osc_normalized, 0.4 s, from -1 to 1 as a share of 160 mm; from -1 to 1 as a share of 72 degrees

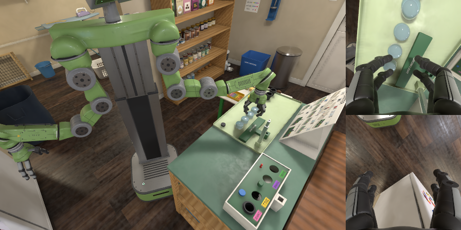R 189 -583 106, 0 0 -100, 100 -10 0, 126, tips 18 -74 147, 18 74 147, -18 74 147, -18 -74 147. L 166 692 111, 0 -1 -100, 65 76 -1, 46, tips 19 31 147, 18 -31 147, -18 -31 147, -18 31 146. Base. Camera 813 79 853, -72 11 -69, 23 97 -8

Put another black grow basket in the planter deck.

[-0.001, 0.002, 0.001, 0.000, 0.000, 0.000, -1.00, 0.000, 0.000, 0.000, 0.000, 0.000, 0.000, 0.000, 0.000, 0.000, 0.000, 0.000, 0.000, -0.377, 0.400, -0.032, 0.000, 0.000, 0.000, 0.26, 0.000, 0.000, 0.000, 0.000, 0.000, 0.000, 0.000, 0.000, 0.000, 0.000, 0.000, 0.000, 0.000, 0.000, 0.000]
